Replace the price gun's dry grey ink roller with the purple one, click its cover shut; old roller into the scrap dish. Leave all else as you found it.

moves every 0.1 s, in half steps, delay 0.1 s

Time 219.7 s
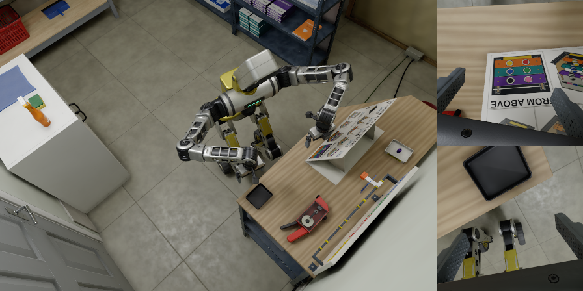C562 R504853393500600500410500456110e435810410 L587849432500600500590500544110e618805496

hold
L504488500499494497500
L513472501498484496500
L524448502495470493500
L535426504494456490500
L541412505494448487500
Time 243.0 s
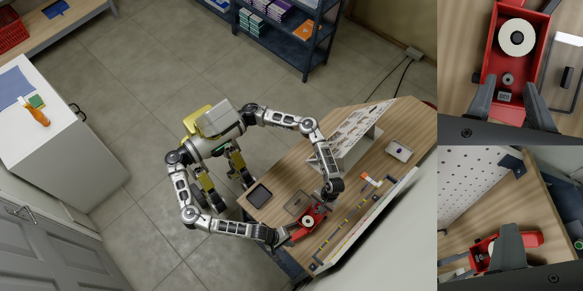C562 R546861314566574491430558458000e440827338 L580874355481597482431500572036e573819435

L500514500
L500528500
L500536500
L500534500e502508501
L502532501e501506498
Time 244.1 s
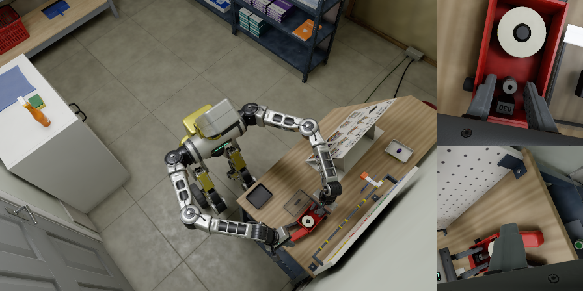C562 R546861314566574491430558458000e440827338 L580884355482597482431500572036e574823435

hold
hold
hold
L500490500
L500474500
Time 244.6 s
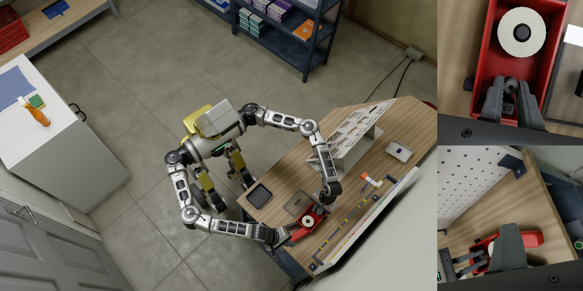C562 R546861314566574491430558458000e440827338 L580884355482597482431500572017e574823435

L497452501
L492434502
L471440511
L439468522
L415492531
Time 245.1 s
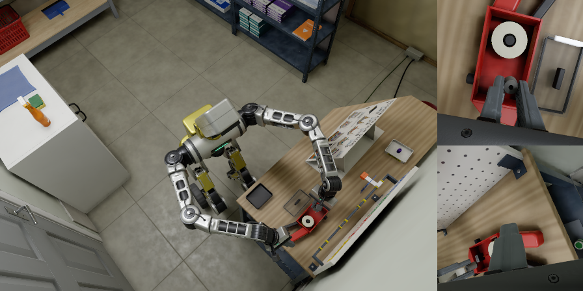C562 R546861314566574491430558458000e440827338 L575871356482597482431501572017e573817437

L405502535
L405504535e502476532
L405504535
L405504535
L407506536
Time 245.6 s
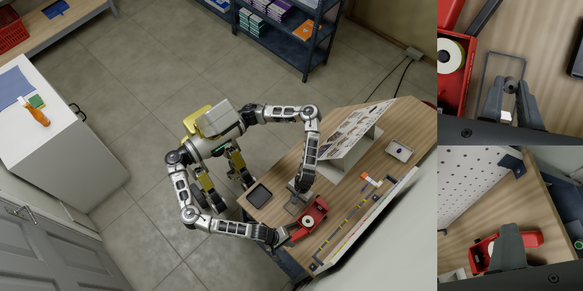C562 R546861314566574491430558458000e440827338 L550872366482597482431501572017e575811445

L406504533
L406504533e488476497
L406504533e484472491
L411504534e482474487
L423504529e481478484
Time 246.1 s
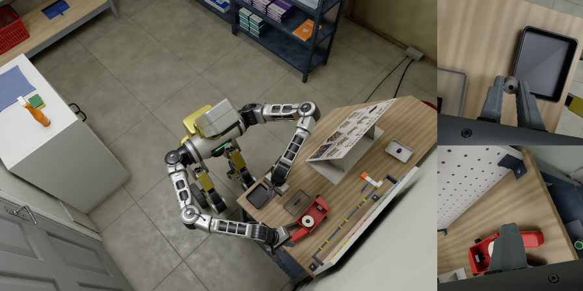C562 R546860314566574491430558458000e440827338 L525873375482597482431501572017e572805446

L441504521
L464502514
L485500505
hold
L500500500
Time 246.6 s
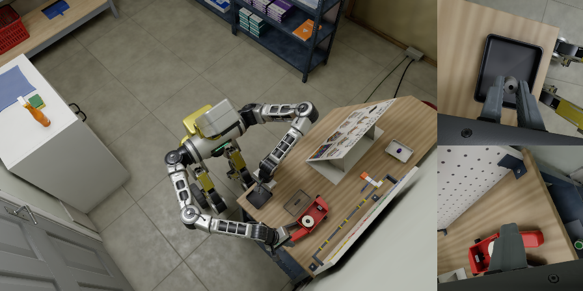C562 R546861314566574491430558458000e440827338 L514873379482597482431500572017e569801443

L500500500
L500510500
L501526498
L502540501
L502546501
L500538500
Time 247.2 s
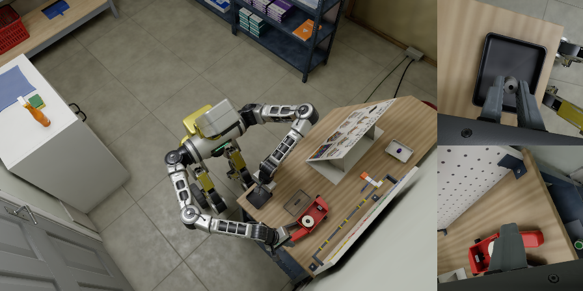C562 R546861314566574491430558458000e440827338 L514878379482597482431500572017e569803441

L500526500
L500514500
hold
hold
L500500500500498500519
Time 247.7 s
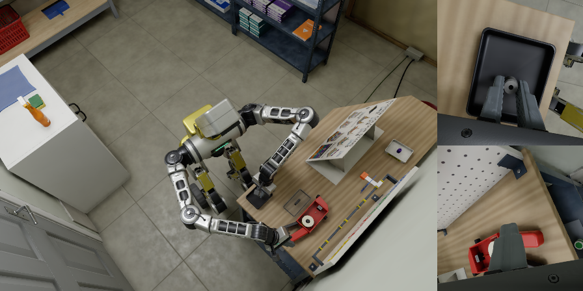C562 R546861314566574491430558458000e440827338 L514884379482597482431500572017e570805439

hold
hold
hold
L500496500
L500482500
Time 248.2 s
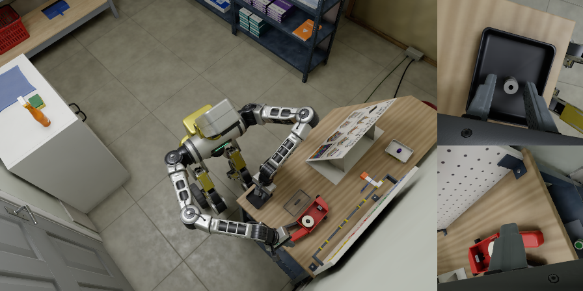C562 R546861314566574491430558458000e440827338 L514884379482597482430500572036e570805439

L500462500
L500438500e495476520
L500424500e493470524
L500432500e493476519
L500452500e497486512
